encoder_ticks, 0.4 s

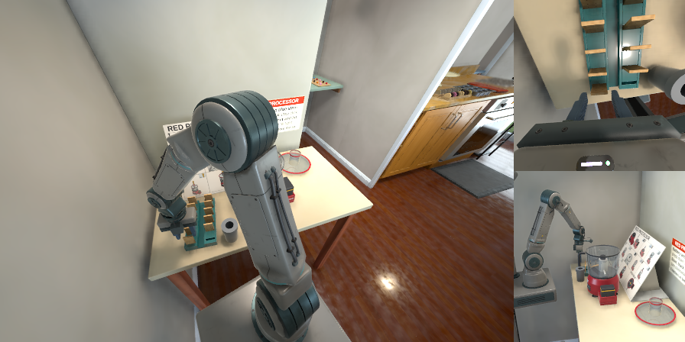R joints -5 18 26 125 -12 39 55, 403 185 96, 0 0 -100, -27 -96 0, 44. Torso joints 554. Base. Camera -2 110 684, 66 -36 -66, -48 -88 0
1988,2249,2344,3474,1915,2496,2674,44,554,0,0,2048

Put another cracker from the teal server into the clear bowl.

1976,2266,2331,3484,1894,2467,2693,44,554,0,0,2048
